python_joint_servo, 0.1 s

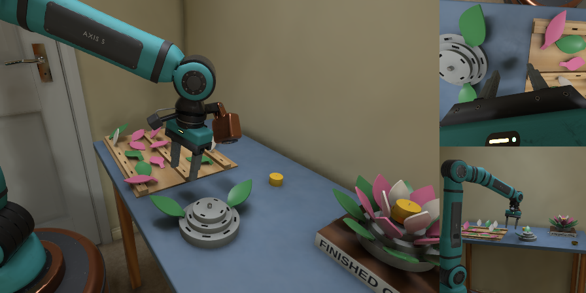R joints 36 -2 115 2 76 -48, 480 -301 83, -10 11 -99, -18 98 13, 58. Camera 204 -792 406, 56 71 -42, 79 -61 2
arm.servo_j([0.636, -0.038, 2.006, 0.031, 1.319, -0.831])
arm.gripper.move(0.058)

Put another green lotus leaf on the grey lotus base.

arm.servo_j([0.571, -0.040, 2.011, 0.036, 1.275, -1.209])
